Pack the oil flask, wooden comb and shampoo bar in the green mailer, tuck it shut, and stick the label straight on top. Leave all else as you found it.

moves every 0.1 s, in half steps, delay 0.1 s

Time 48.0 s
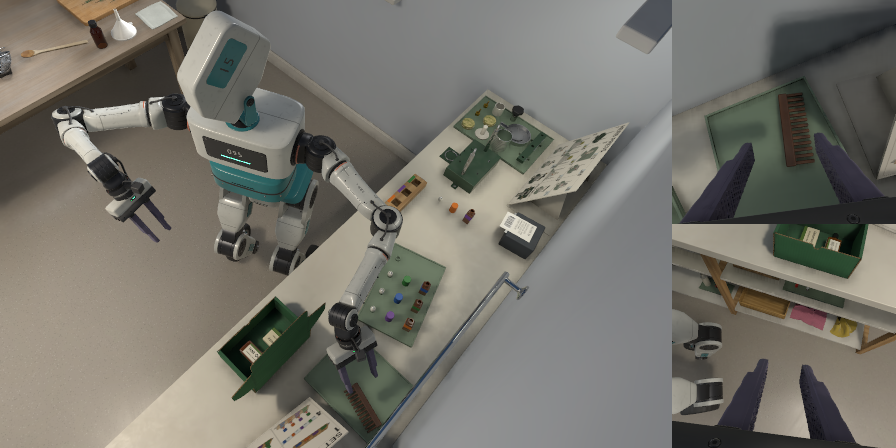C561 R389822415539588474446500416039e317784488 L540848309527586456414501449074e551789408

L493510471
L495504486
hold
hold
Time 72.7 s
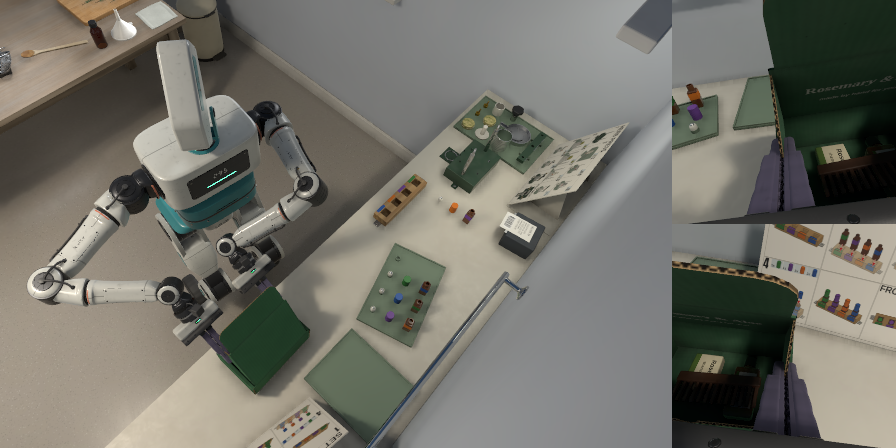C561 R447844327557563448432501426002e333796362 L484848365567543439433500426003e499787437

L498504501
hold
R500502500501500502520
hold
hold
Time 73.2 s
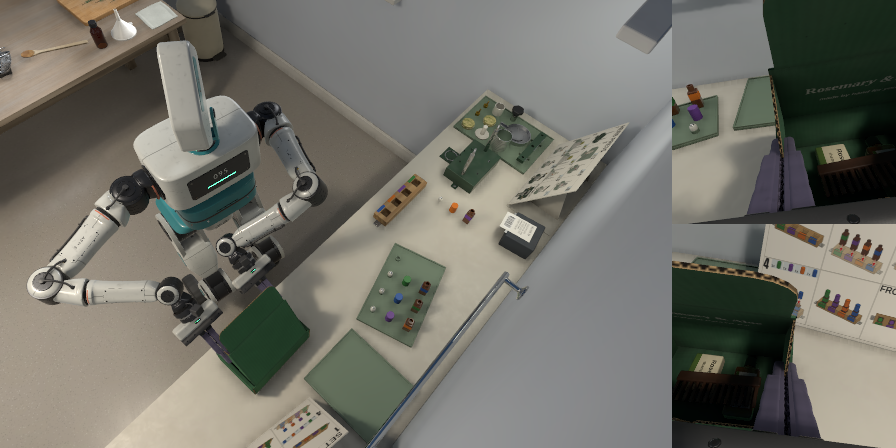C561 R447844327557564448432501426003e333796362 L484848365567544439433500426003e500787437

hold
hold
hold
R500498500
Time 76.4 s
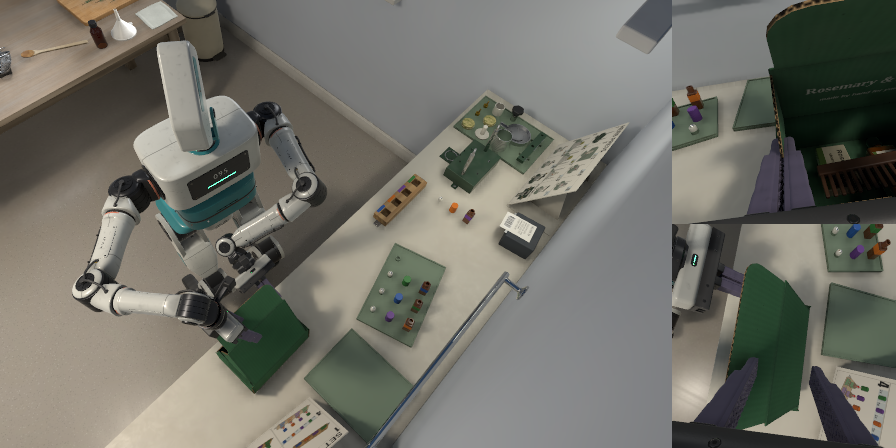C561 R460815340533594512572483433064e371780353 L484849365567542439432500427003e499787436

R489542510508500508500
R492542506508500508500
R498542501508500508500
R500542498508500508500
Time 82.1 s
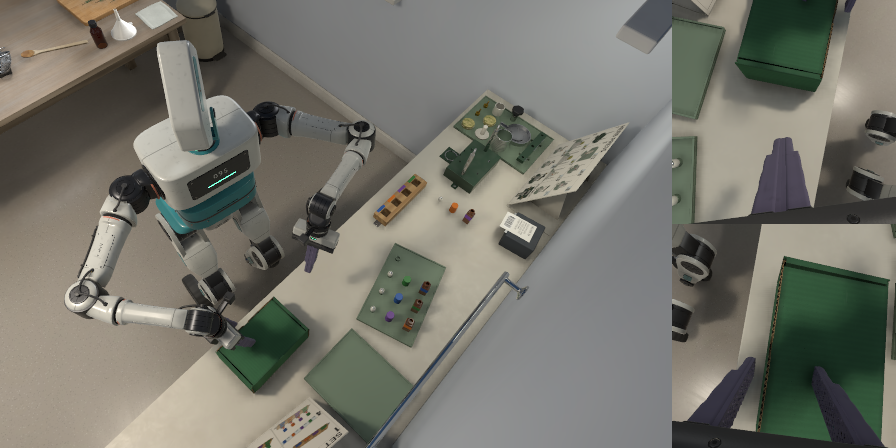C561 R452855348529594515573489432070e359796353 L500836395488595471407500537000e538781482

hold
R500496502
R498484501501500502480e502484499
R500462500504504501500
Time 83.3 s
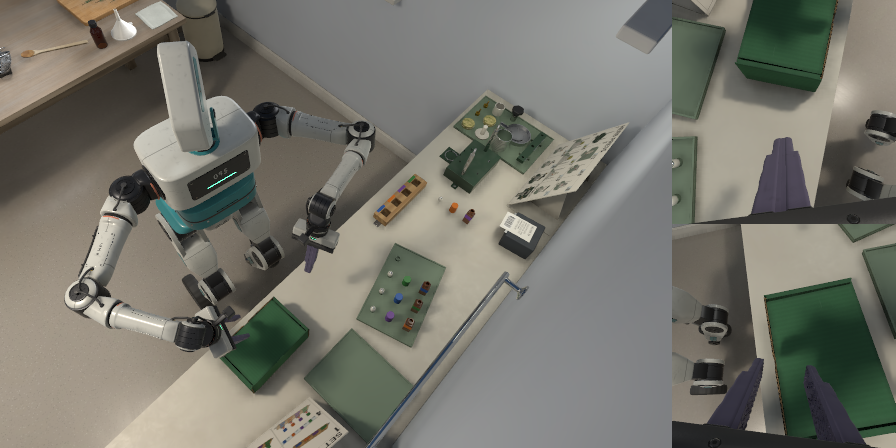C561 R452841350533586538544522413050e360793353 L500836395488595471407500537000e538781482

R501488502519518505500
R501492502512512503500
R501496502506508499500
hold
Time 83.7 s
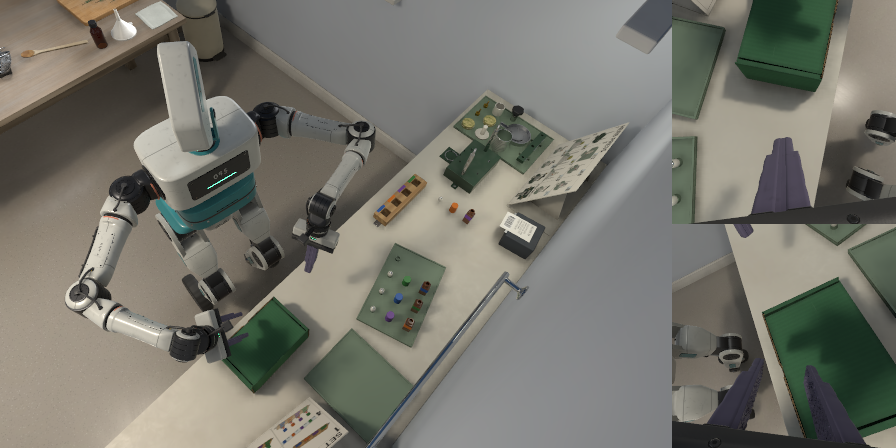C561 R453838351537582544531534411050e360793353 L500836395488595471407500537000e538781482

hold
R500500500500500500500
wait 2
B500500505
B500500515
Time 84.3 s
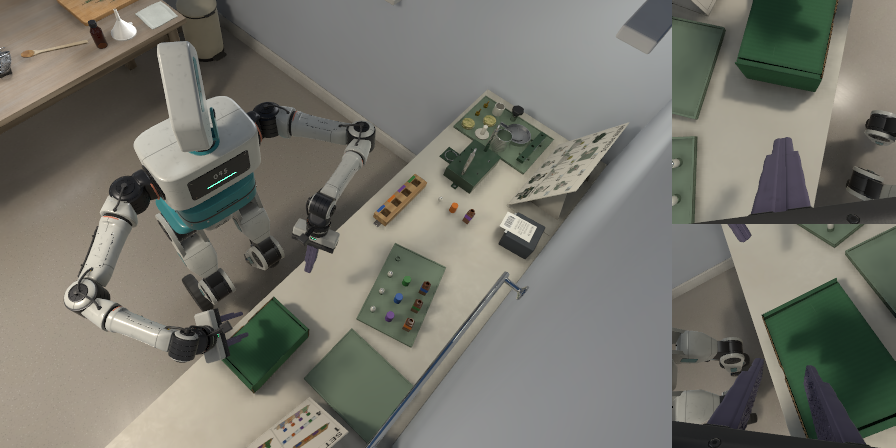C561 R453838351538581545531535411050e360793352 L500836395488595471407500537000e538781483

B500500527
R502500500 B500500537
R502500500 L501500502 B500500546
B500500555
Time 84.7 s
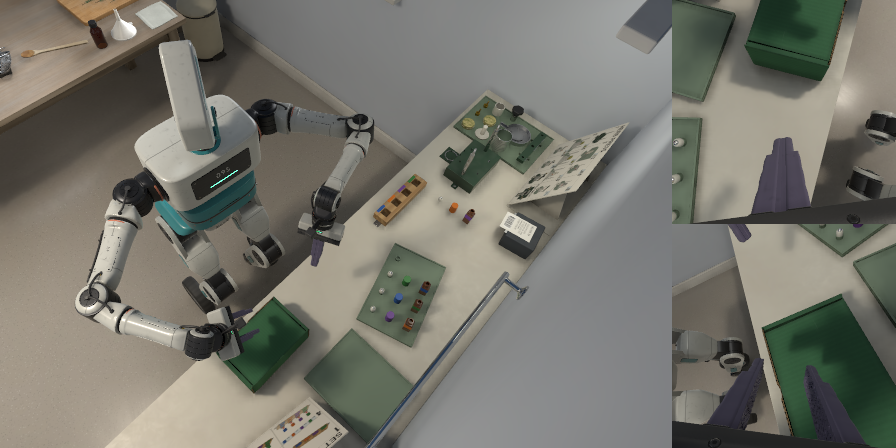C561 R464838355533581548539535415050e374793348 L507836403491595470404500528000e536781497

R502500500 B500500562
B500500568
B500500572
B500500575
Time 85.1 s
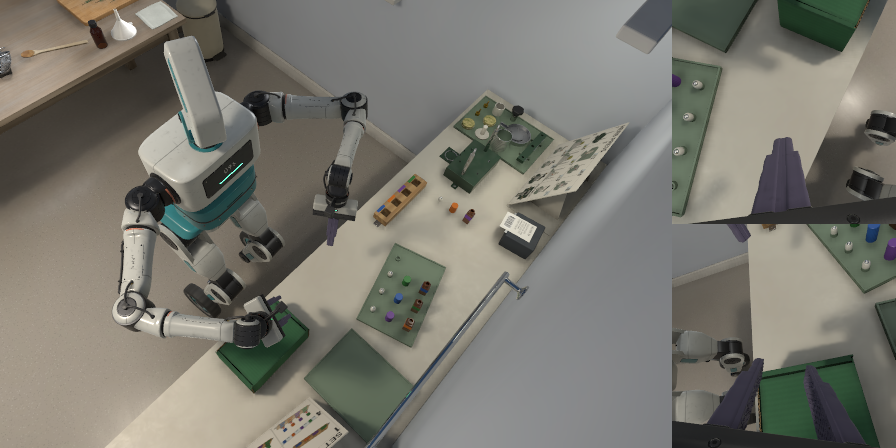C561 R488838369523581554555535424050e402793343 L520836424497595469400500509000e530781523

R500500502 B500500577
R500500502500500500500 B500500577
L500500502 B500500575
B500500572
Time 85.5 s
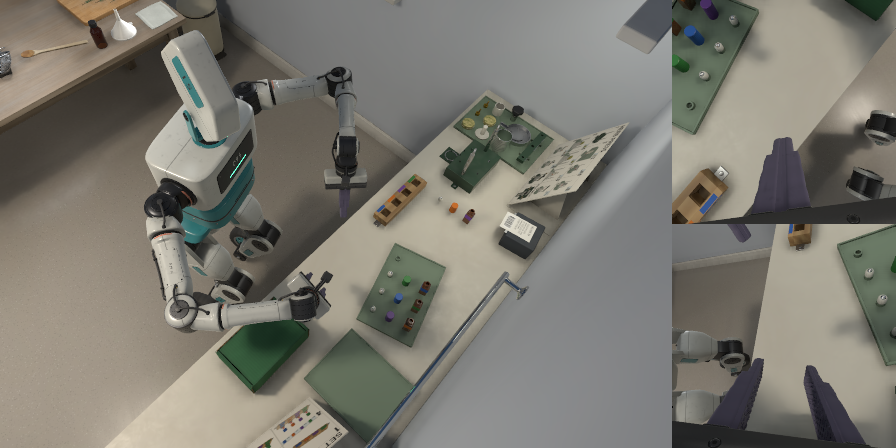C561 R508838387511581557570535437050e426793344 L529836448503595469401500488000e519781544

L500500500 B500500568
B500500561
B500500554
B500500545
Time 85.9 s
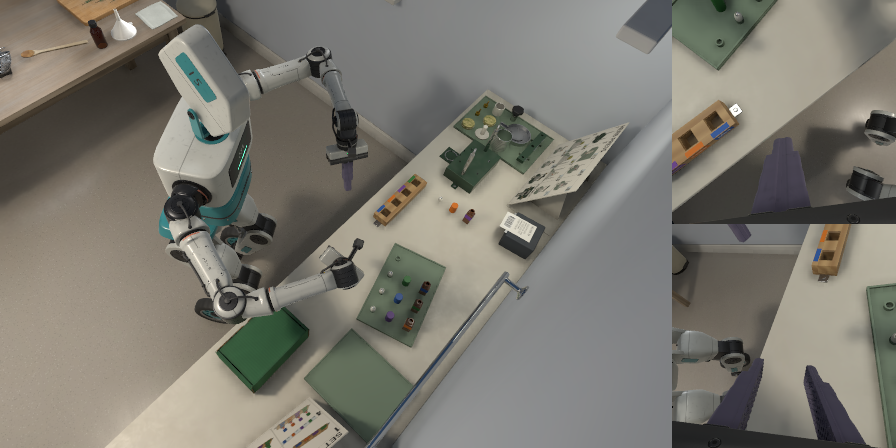C561 R526838413497581558582535455050e459793353 L532836477511595470406500465000e499781569

R500498498 L500500498 B500500536
B500500526
R499500498 B500500515
L500500498 B501500507
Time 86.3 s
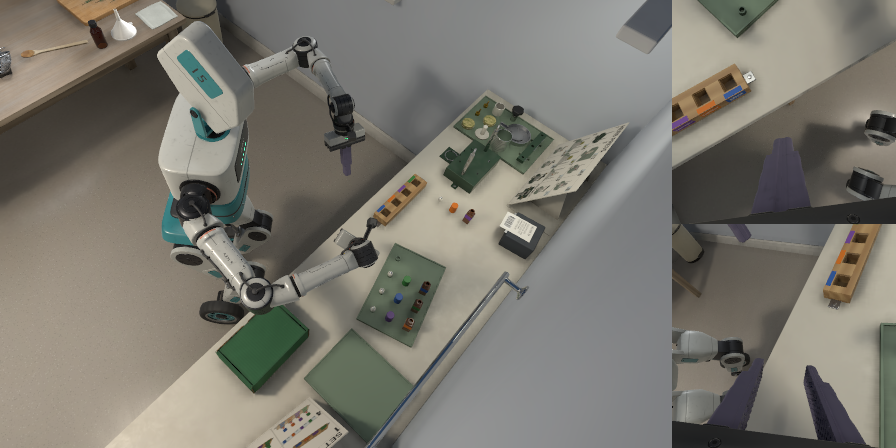C561 R532838424492581558586535463050e469793357 L532836488513595472410500456000e492781576

B504500510
B510500522
B517500537
R503502503 L501502502 B523501550
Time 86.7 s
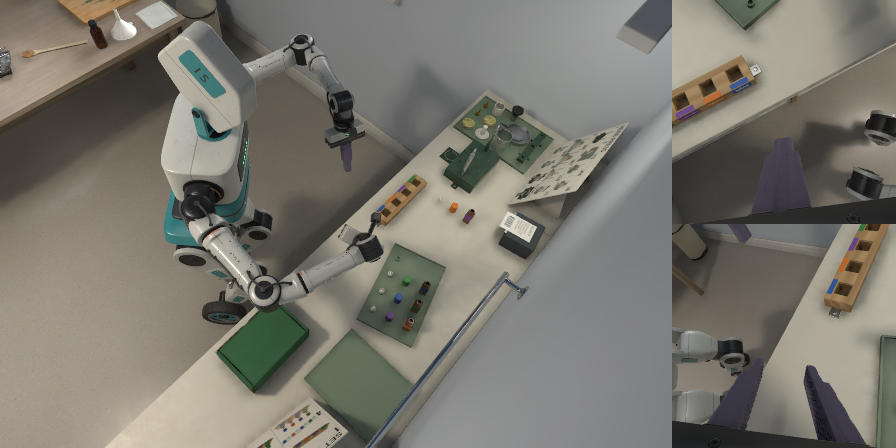C561 R538838430489581557588535468050e481793361 L533836495515595473413500451000e489781581

B527502560
R501500502 L500500502 B530502567
L500500502 B532502570
B532502570
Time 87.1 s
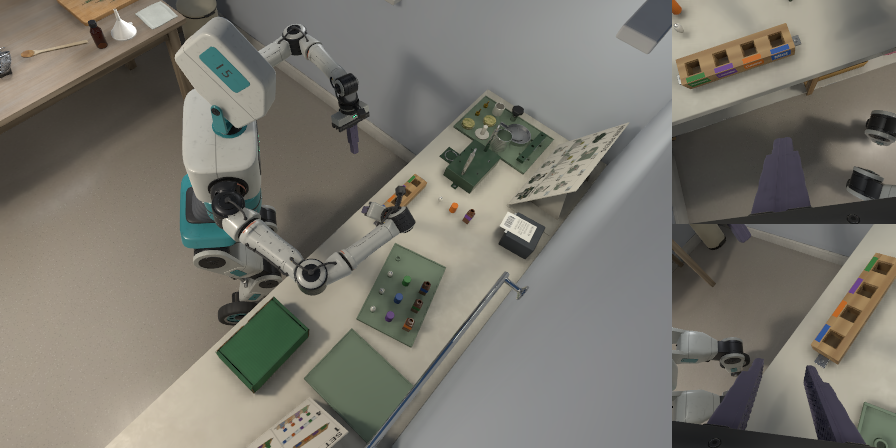C561 R557838457478581554593535485050e516793379 L540836519520595476424500436000e479781596

B531502568
B528502563
B524501554
B519501543
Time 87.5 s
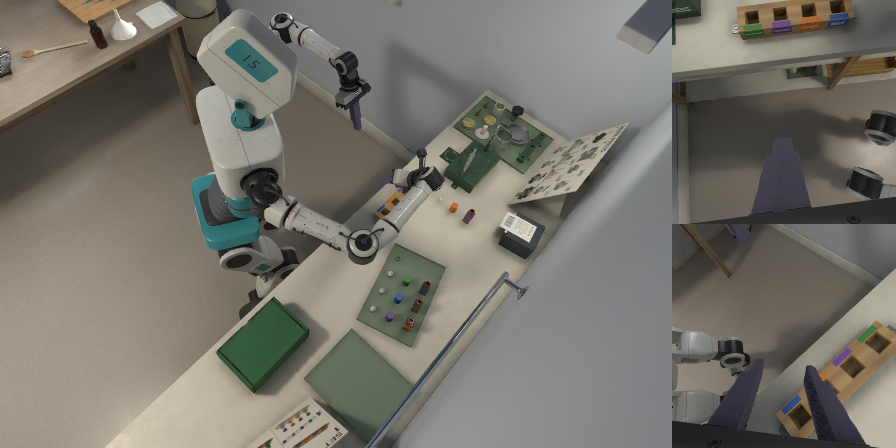C561 R570838485468581549594535502050e540793397 L543836543524595480436500423000e470781605

B513501530
R499500498 B507500516
R499498496 L500498498
L501498496
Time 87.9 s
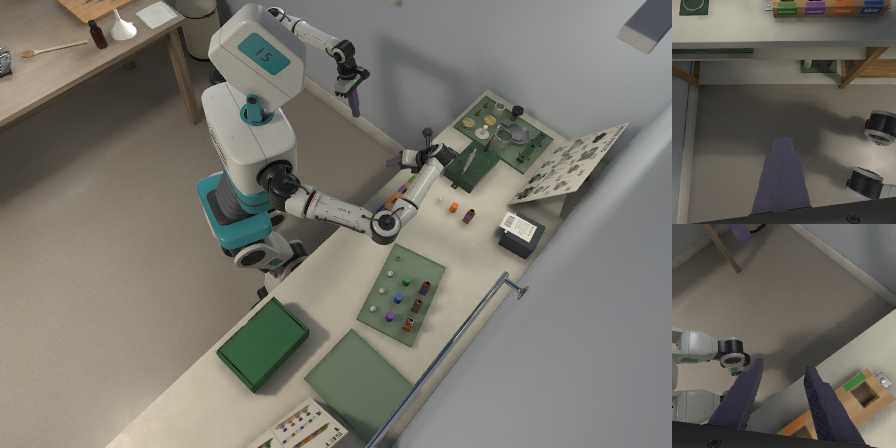C561 R575838501464581546593535512050e554793410 L542836556526595482445499417000e464781611

hold
hold
hold
hold
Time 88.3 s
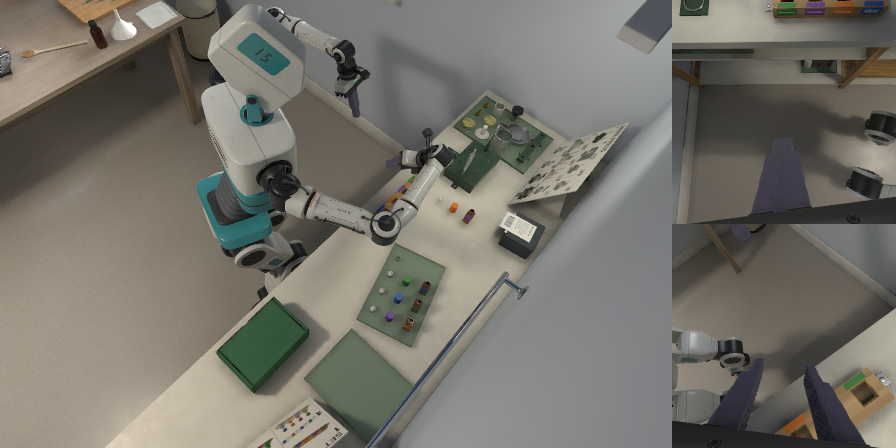C561 R575838500464581546593535511050e554793410 L542836555526595482444500417000e464781611

R498502493501506506500
R497506489503514515500
R496508483506522524500
R499506479509528531500
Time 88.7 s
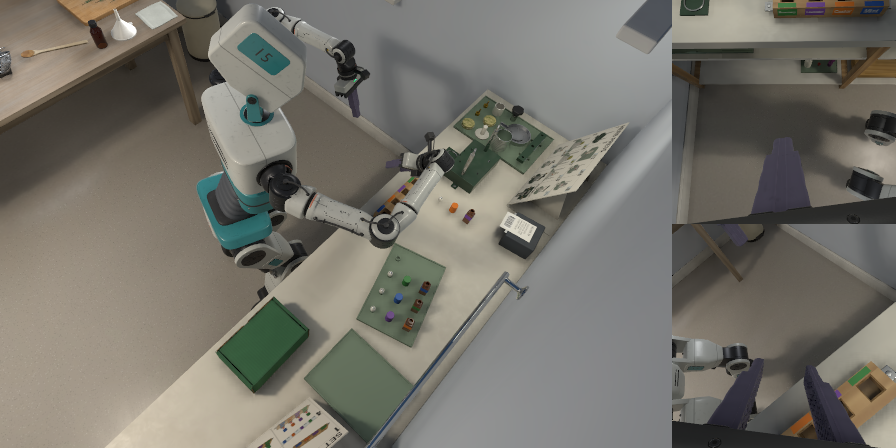C561 R574839497460576551590544503050e552795406 L542836555526595482444500417000e464781611

R503504478509538539500
R512500478512544544500
R522494479515550547500
R534490479515552547500
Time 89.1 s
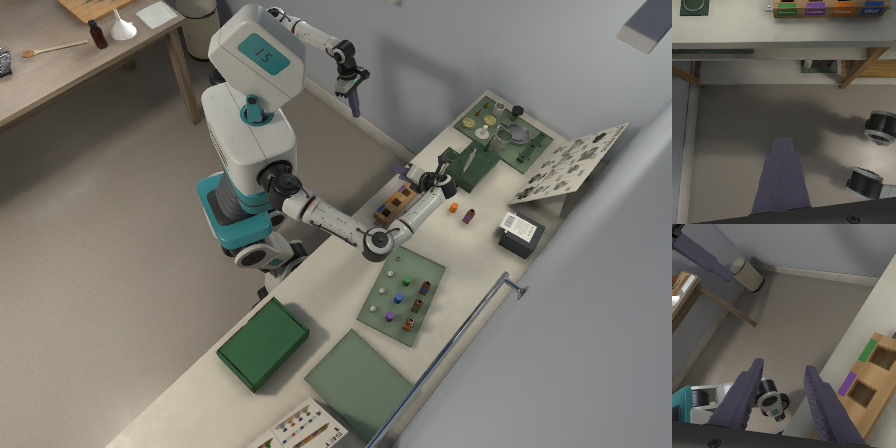C561 R577839493459557571568571482050e547800396 L542836555526595482444500417000e464781611

R548484481518554546500
R558476481519556542500
R569472478521556542500
R580470476521556540500
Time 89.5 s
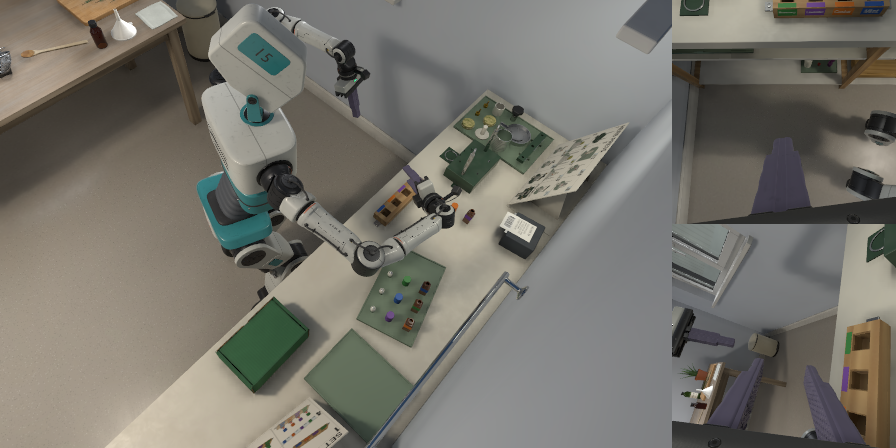C561 R590834488479534592529592473050e540803387 L542836555526595482444500417000e464781611

R589470472522556538500
R592470467522554538500
R594472461522552536500
R595476457522550534500
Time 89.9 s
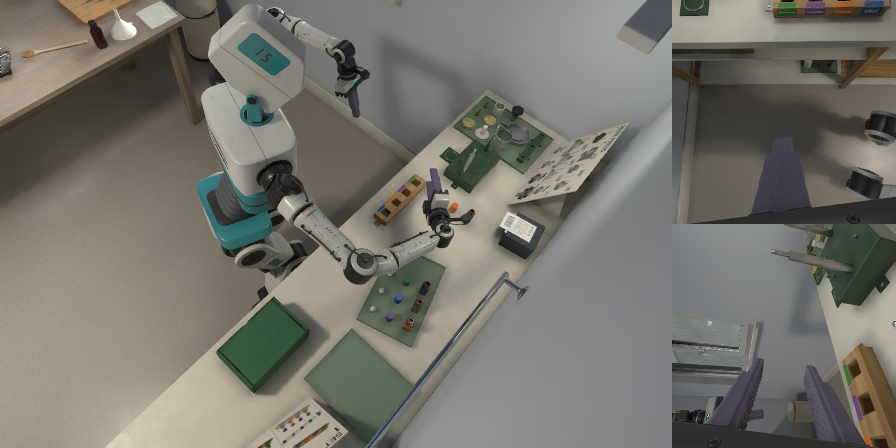C561 R610827481511516598491598485050e536803383 L542836555526595482444500417000e464781611

R594484453519548531500
R594490453517548531500
R592498451514548528500e494490492
R589506446510548525500
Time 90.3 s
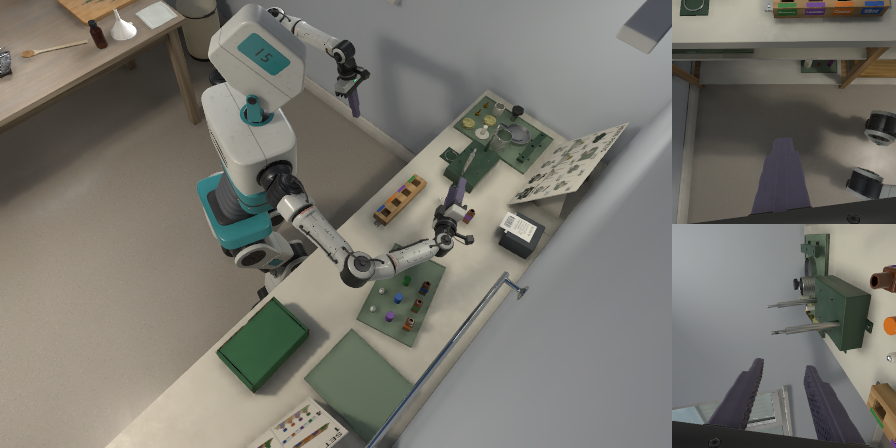C561 R631825470543510590466594506050e534802381 L542836555526595482444500417000e464781611

R589514446505548522500
R586524451498546518500
R580528458492544515500
R575526463487542511500
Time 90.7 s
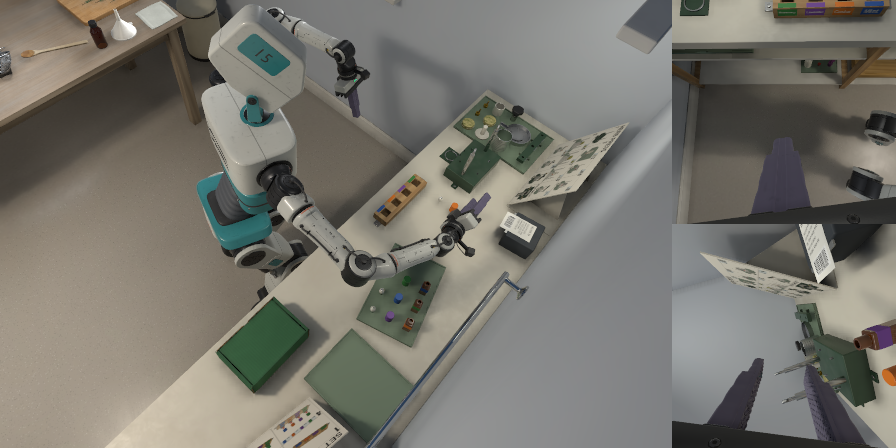C561 R650830459569518570457588520050e536801382 L542836555526595482444500417000e464781611

R562522472484536508500
R550518481483532504500
R541516485481528502500
R533512492483522502500
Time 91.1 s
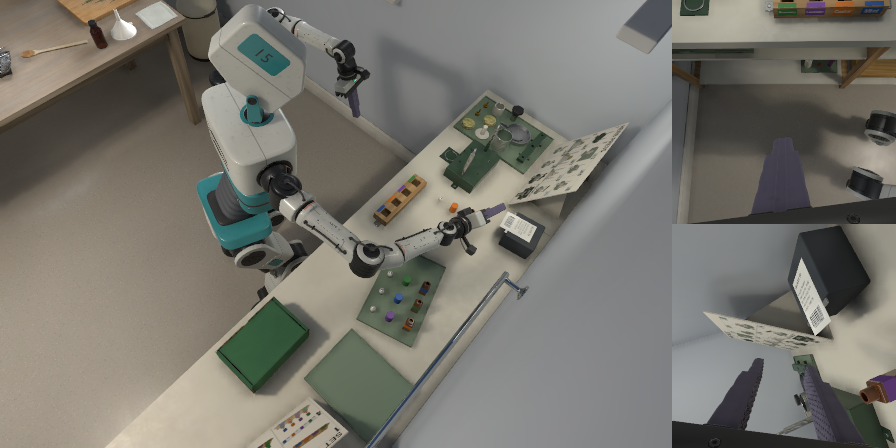C561 R662834454583528548458589520050e542794388 L542836555526595482444500417000e464781611

R527506492485518501500
R518504494489514502500
R509502498494508501500
hold
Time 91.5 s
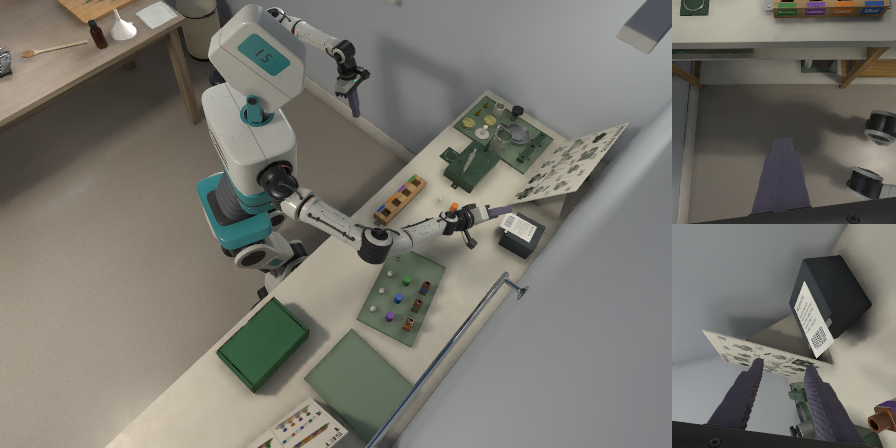C561 R666835452587532537460590517050e545788393 L542836555526595482444500417000e464781611

R500502500
hold
hold
R500506500
R500514500
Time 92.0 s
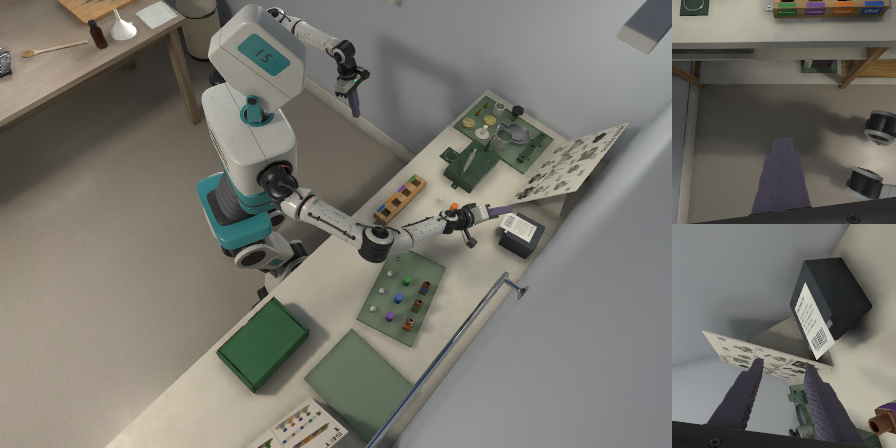C561 R666836452587532536460590517050e546787393 L542836555526595482444500417000e464781611

R499530498
R497544495
R501554496
R508554502
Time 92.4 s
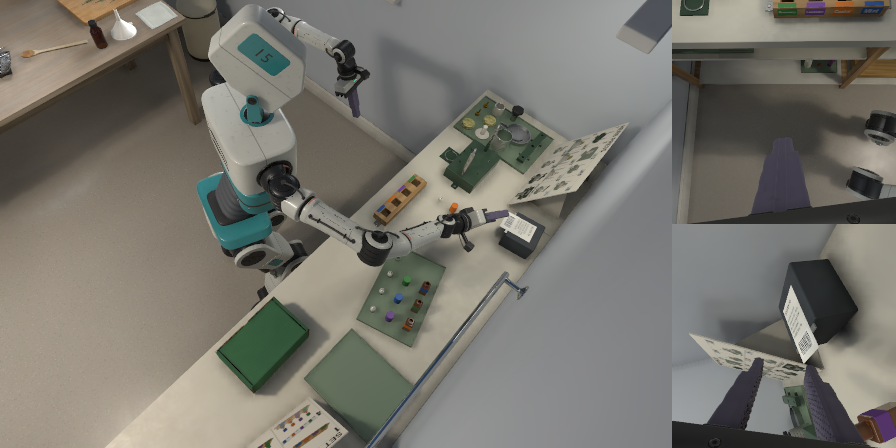C561 R666845452587532536460590517050e546795394 L542836555526595482444500417000e464781611

R517544508
R528528511
R535516515
R537510517
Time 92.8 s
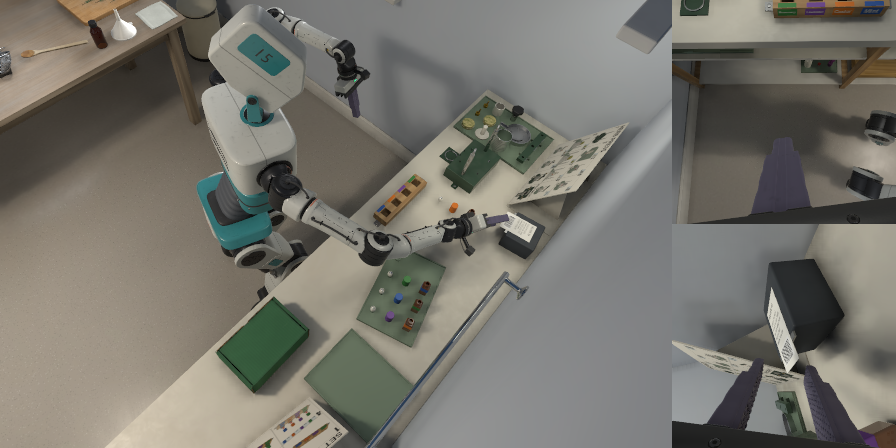C561 R672852454587532537460590517050e549803400 L542836555526595482444500417000e464781611

R532506514
R524504510
R513502505
R504502501
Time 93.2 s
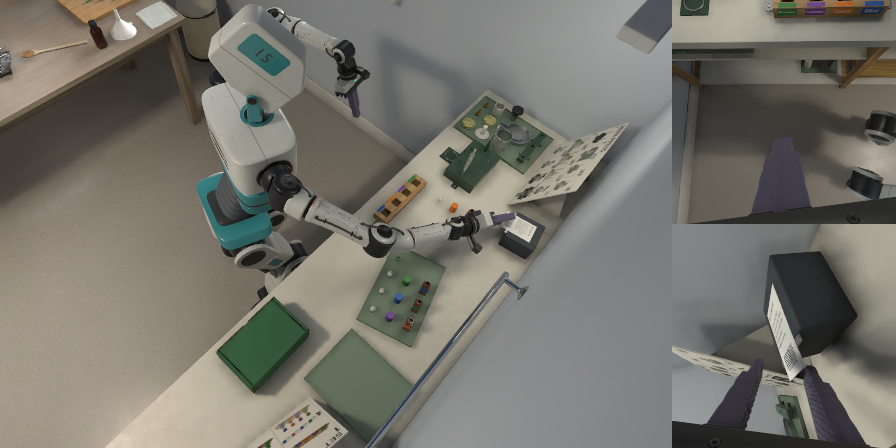C561 R677853456587532537460590517050e551806407 L542836555526595482444500417000e464781611

hold
R500500500500500500460
R500500502500500500460
R500500500500500500460
hold
R500500500500500500460
